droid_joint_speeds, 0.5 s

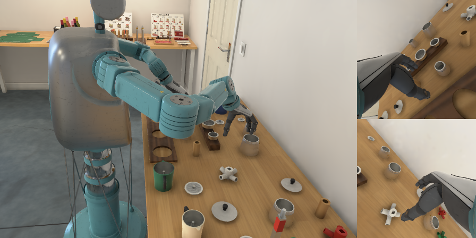R joints 82 75 -81 117 56 -63 54, 491 -355 1010, 0 1 -100, 100 -8 0, 90, tips 15 -5 124, 21 98 126, 4 101 125. L joints 75 30 -91 125 34 -83 78, 410 42 942, -1 1 -100, -95 31 1, 76, tips 15 -1 125, 21 -92 126, 4 -94 125. Torso joints 340. Base. Camera -91 -1068 1532, 37 80 -48, 92 -39 5

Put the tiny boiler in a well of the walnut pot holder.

[-0.21, 0.11, -0.04, -0.54, 0.03, 0.41, -0.18, 0.16, 0.000, 0.009, 0.001, 0.000, -0.005, 0.000, 0.000, -0.004, 0.000, -0.02, -0.28, -0.22, -0.64, 0.16, 0.89, -0.84, 0.33, 0.000, -0.005, 0.000, 0.000, 0.002, 0.000, 0.000, 0.002, 0.000, 0.000, 0.000, 0.000, 0.000]
